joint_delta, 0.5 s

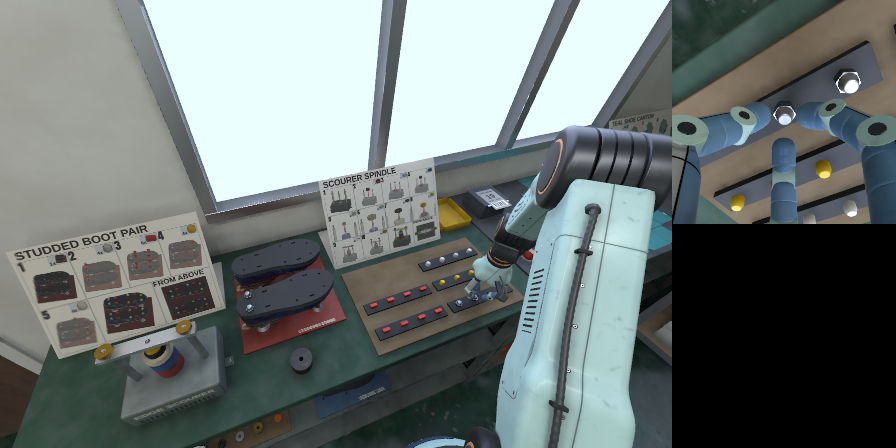R joints 46 44 101 8 32 -82, 340 -372 56, 0 0 -100, 87 49 0, 22, tips 0 -20 147, 17 10 146, -16 9 146. Torso joints 309. Base. Camera 47 181 767, 69 -26 -68, -35 -94 0

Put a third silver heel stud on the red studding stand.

R497529492504478498501t500500500i500501500m500500500 B500500500
